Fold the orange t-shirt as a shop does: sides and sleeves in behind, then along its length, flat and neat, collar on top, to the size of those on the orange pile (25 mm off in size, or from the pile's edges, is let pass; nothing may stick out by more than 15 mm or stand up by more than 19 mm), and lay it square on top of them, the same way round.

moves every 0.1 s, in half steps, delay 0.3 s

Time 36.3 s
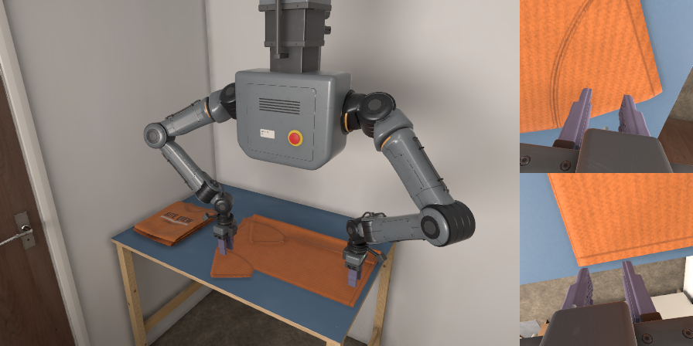C522 R578706500501600500555499584037e604605426 L460706550500600499445499416034e399588572

hold
hold
hold
hold
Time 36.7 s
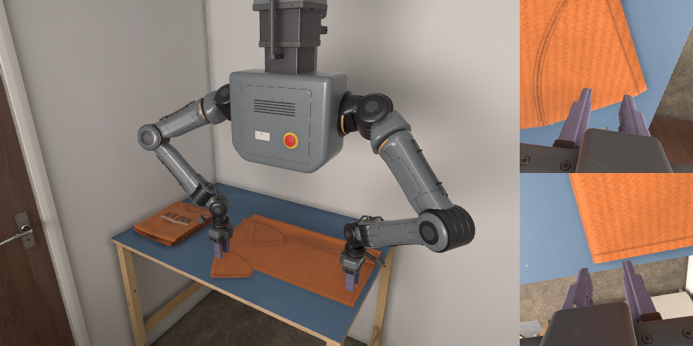C522 R578706499501600500555499584037e604605426 L460706549500600500445500416034e399588571

R500502500 L498502496
R500506500 L495506490
R500512500 L491512483
R502518500 L489516481
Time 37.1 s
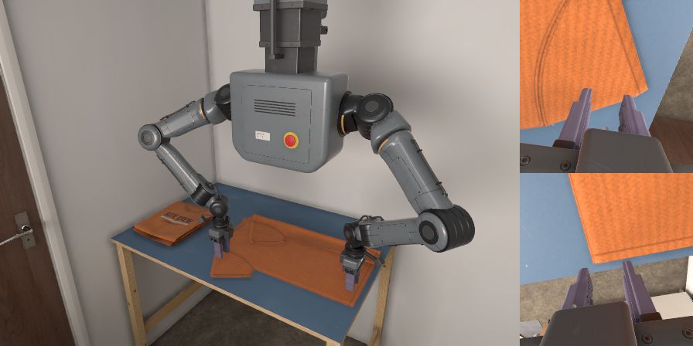C522 R578706499501600500555499584037e604605426 L459706549500600500445500416034e399588571

R502520500 L489520481
R502520502 L491522483
R502522502 L493522485
R500524500500500502500 L493524487
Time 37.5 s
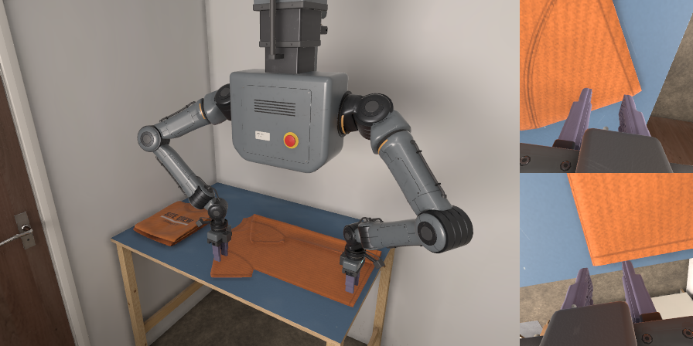C522 R578709499501600500555499584037e603607427 L457709545500600500445500416034e399590568

R500526500 L493526489
R500528500 L495528490
R500530500 L496528494
R500530500 L498528496
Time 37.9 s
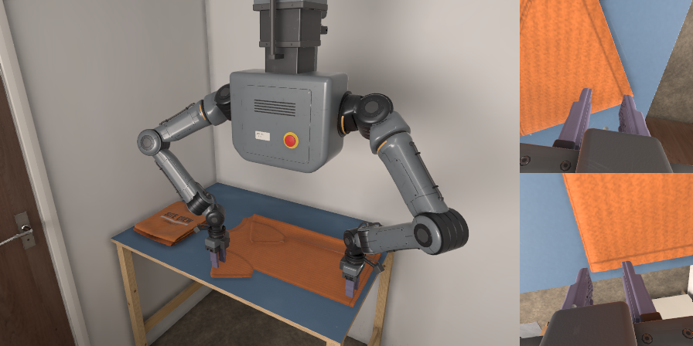C522 R578714499500600500555500584037e602609428 L455715542500600500445500416034e400593564

R500524500 L498524498
R500516500 L500518498
hold
hold
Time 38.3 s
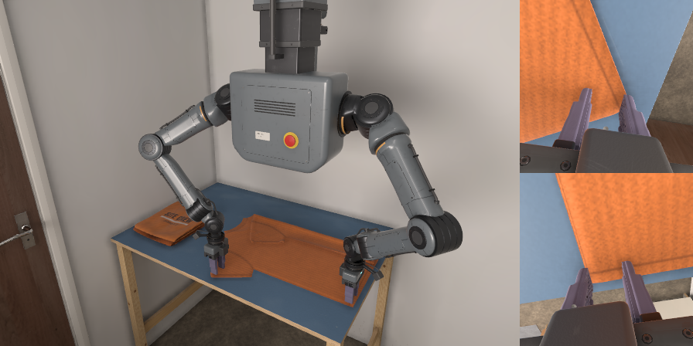C522 R578721499500600500555500584037e600612430 L455721541500600500445500416034e402597562

R500500500500500500497
R502500500500500500496
R502500500500500500509
R500500500
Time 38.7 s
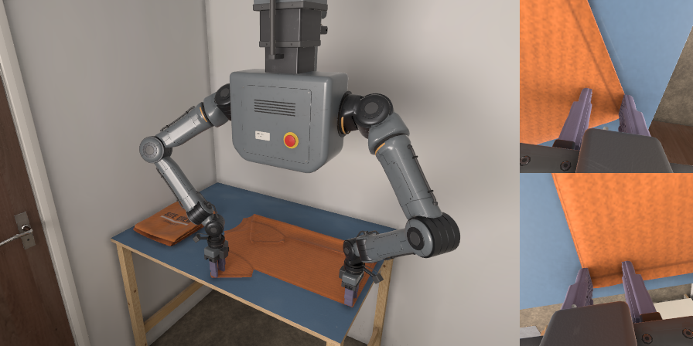C522 R578722499500600500555500584037e600612431 L455722541500600500445500416034e402597561

hold
hold
hold
L500502500
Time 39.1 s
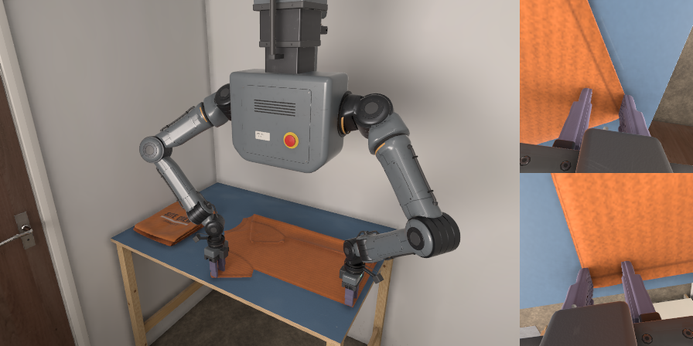C522 R578722499500600500555500584036e600612431 L455722541500600500445500416034e402597561

R500502500
R500504500 L500502500
R500504500 L500502500
L500502500
R500504500 L500504500
hold
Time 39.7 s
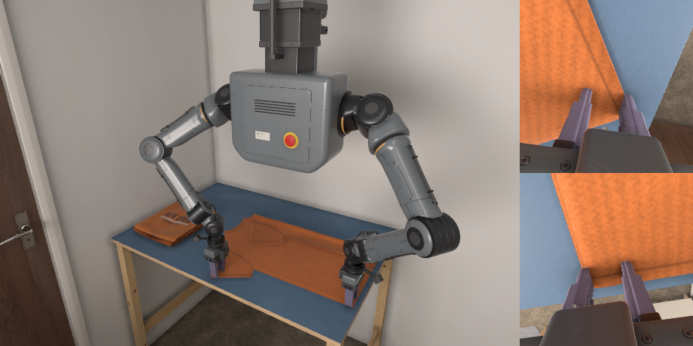C522 R578723499500600500555500584036e600613431 L455723541500600500445500416034e402598561

hold
hold
R500504500
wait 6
R500504500500500500494 L500504500500500500496
hold
hold
hold
L500502500
hold
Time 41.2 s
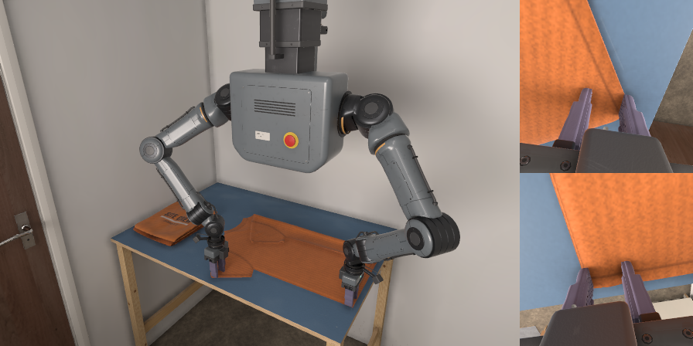C522 R578723499501600501555499584030e600613431 L455723541500600500445500416034e402598561

R498506498500500502495 L500504500500500500494
R500506500 L500504502
R502504502498500500495 L502504504500500500495
R504504504 L504504506
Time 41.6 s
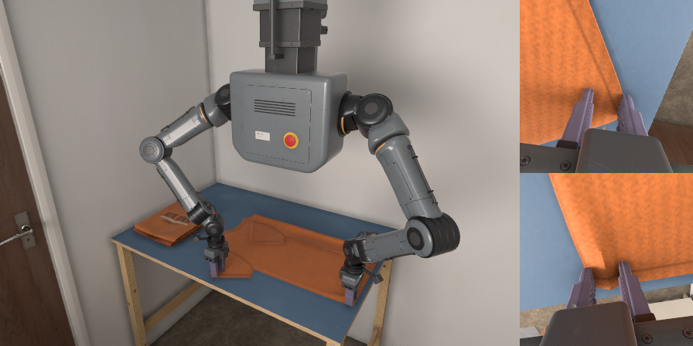C522 R578723499500600501555499584025e600613431 L455723541500600500445500416025e402598561

R504506504500500500494 L503502508502500500494
R506504506 L505502510
R504504506500500502496 L504504506500500500495
R505504508 L505504508
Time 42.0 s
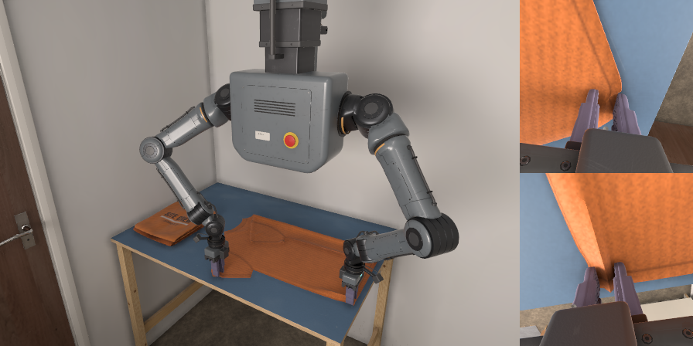C522 R578723500500600500555499584014e600613431 L455723542500600500445500416014e402598561

R506504506500500500497 L505504508500500500497
R506504506 L505504510
R506504506 L505504510500500500495
R507504509 L505504510
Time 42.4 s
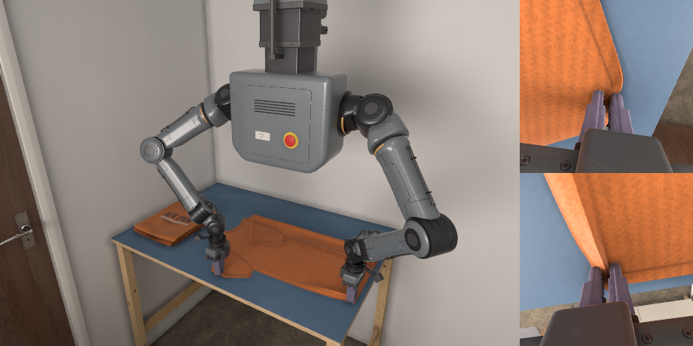C522 R579723501500600500555500583006e599614432 L456723542500600500445500416003e402598562

R507504509 L505504510
hold
hold
R502504502
